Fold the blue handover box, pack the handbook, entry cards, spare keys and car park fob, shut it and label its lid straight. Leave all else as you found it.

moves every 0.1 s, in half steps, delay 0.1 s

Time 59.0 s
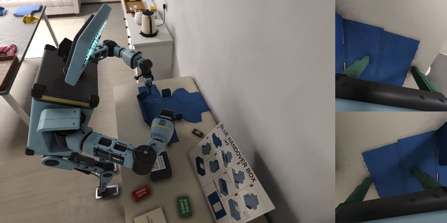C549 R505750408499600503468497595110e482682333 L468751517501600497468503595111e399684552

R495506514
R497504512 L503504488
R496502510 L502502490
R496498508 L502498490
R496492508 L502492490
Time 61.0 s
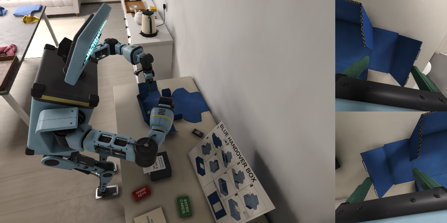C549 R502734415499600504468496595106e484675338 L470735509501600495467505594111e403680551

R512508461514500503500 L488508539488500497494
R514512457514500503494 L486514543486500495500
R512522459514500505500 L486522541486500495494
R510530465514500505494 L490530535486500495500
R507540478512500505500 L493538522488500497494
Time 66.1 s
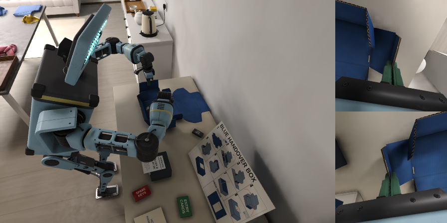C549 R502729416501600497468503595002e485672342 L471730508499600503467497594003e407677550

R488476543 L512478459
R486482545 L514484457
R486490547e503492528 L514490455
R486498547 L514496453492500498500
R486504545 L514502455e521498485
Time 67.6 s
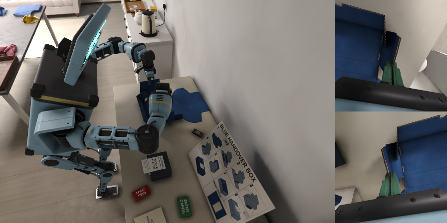C549 R499720424501600498468502595002e486667349 L473721500500600502467498594003e414674546

R505532484 L495530516
R504524492 L498524508
L500516502
hold
R498510506
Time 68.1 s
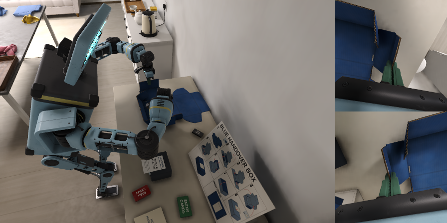C549 R501725419501600498468502595002e486670344 L471726506500600502467498594003e409676549

hold
R498510506504500502528 L502508494496500500528
hold
R500506504
hold
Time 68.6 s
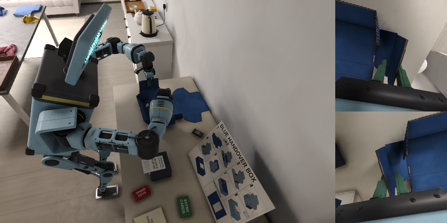C549 R501726420500600499467501595028e486670345 L472727505499600501467499594031e409676549

R500498500 L500498500
R500490498 L500490502
R502478496500500500510 L500478502498500500510
R504458496 L498458504
R504444496e500466496 L498444504500504500500
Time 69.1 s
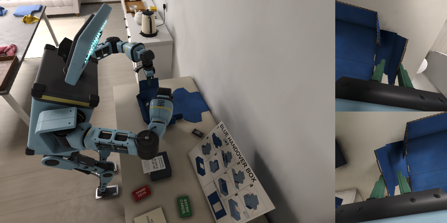C549 R501722419500600500468500595037e486670344 L472723505500600500467500594039e409676549

R510446502 L502448496502514500500
R519460511502500498500 L507460482500528500530e516476493
R529480525502500496500 L513480467500544500500
R536496532502500496500 L516496457500556500500
R540506538502500494500 L518506449500564500500
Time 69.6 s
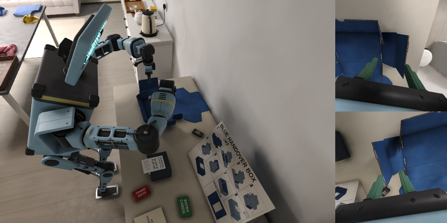C549 R506712423502600501468500595040e486663346 L473713501500600500493500600071e412670548

R542510538502500494500 L520510447500566500500
R540510538502500494500 L519510445500566500500
R542510538502500494500 L519510445500566500500
R542512538502500494500 L518516449500566500500e535502468
R540516536502500494500 L516524453500562498500e531504471
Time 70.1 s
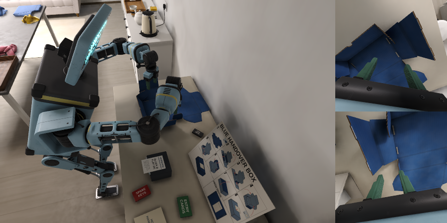C549 R516714432506600502468500595040e486664359 L478715488500600500547500588071e423672540

R534522532 L516542457500558498500e527512473
R529532527 L512562463500552500500e521528475
R529538521500500498500 L511580471500546500500e513538479
R525544517 L509594478500540498500
R519546513500500500500 L507590482500532498500
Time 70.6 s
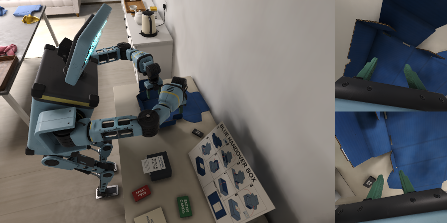C549 R526722441509600503468500595040e485668370 L483731476500600500587500549071e430677533

R515542511500500502500 L505578486500526500500
R510536508498500504500 L502560492500518500500
R504534508498500506500 L502544496500508498500
R502530506498500506500 L502532498500502498500
R500526504498500506500 L500526500
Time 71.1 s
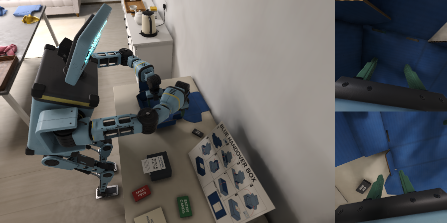C549 R528732444505600502468500595040e483673378 L484748474500600500594500533071e431686529

R498520502498500504500 L500518500500500500500
R500512500 L500512500
hold
R502504502
R500502502
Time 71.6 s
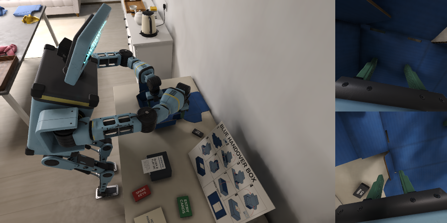C549 R528736444502600501468500595040e481676382 L484751474500600500594500533071e431688528

hold
hold
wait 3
R504502502
hold
hold
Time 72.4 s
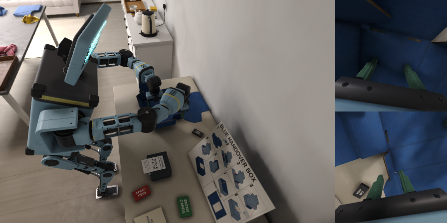C549 R528736444502600501468500595040e481676382 L484751474500600500594500533071e431688528

hold
R502500498500500502497
R502500500500500502496
R500500500500500500497
R500502500
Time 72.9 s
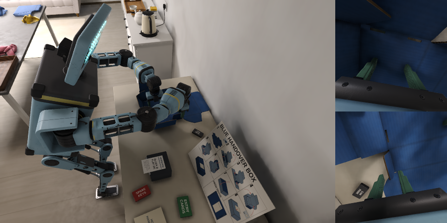C549 R528736444501600501468499595034e481676383 L484751474500600500594500533071e431688528

R502502500500500500497
hold
R502500500500500500497
R502500500
R502500500500500500497
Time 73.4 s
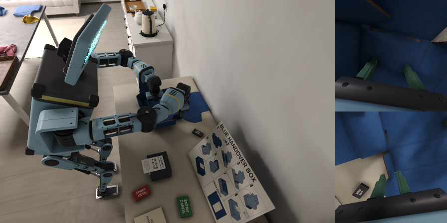C549 R528736444502600501468500595028e481676382 L484751474500600500594500533071e431688528

hold
R500502500500500500497
hold
R502502500500500500497
hold
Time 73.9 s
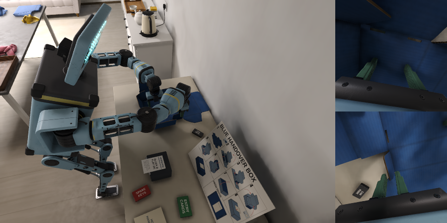C549 R528736444502600501468500595019e481676382 L484751474500600500594500533071e431688528

R500500502500500500497
hold
R502500500498500500497
hold
R502502500500500500497
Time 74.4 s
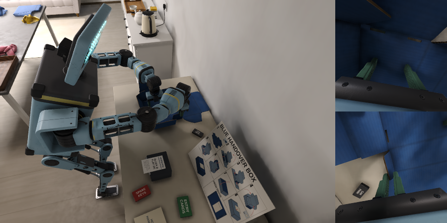C549 R528736444502600501468500595013e481676383 L484751474500600500594500533071e431688528

hold
R500502500500500500497
hold
R500502500500500502497
hold
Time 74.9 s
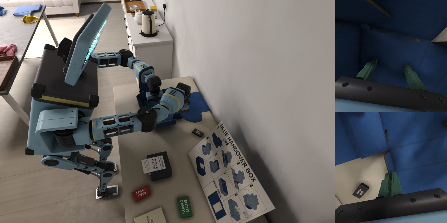C549 R528736444502600501468500595005e481676382 L484751474500600500594500533071e431688528

R504502496
R500500496498500498500e504490494
R496496496500500496500
R488490495500500494508
R480482497500500492500
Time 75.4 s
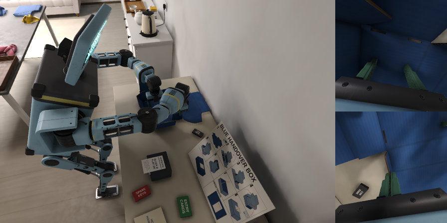C549 R528736445503600502468499595002e482675380 L484751473500600500595500533071e431688528

R472478497502498492500
R466480496504498494500
R462484496504498496500 L500514504
R460486496504496496500
R464488496504496494508
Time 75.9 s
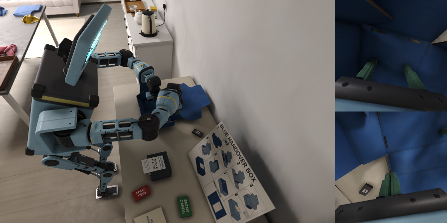C549 R522732442514599504469501595003e485673369 L484751473500600500595500532071e431688528

R462494494504498494500
R462500494504498494500
R462504494504498492500
R462508494504498492500
R462512494504498494500e501500476
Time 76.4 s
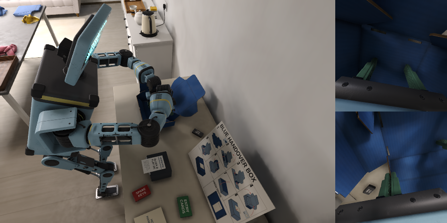C549 R512730439525597508469501595003e486672360 L484751473500600500595500532071e431688528

R464518494504498494500
R466522494504498494500
R468526493504498494500
R470528495504498494500
R478532497502498494500
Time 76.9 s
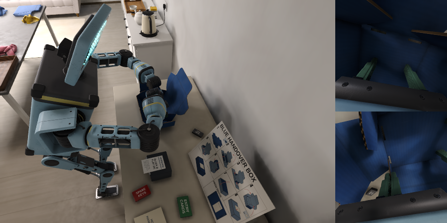C549 R504733437534593511469500595003e486673355 L484751473500600500595500532071e431688528

R484534499502498496500
R490534500502498496500
R496534500
R498528502502498498500
R500520502
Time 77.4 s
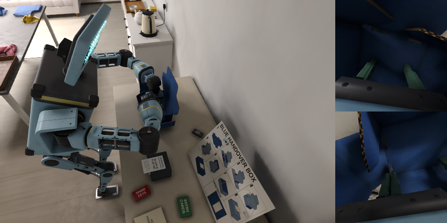C549 R500739436539591513469500595003e486676353 L484751473500600500595500533071e431688528

hold
R504512504
hold
hold
L498496504e498490504
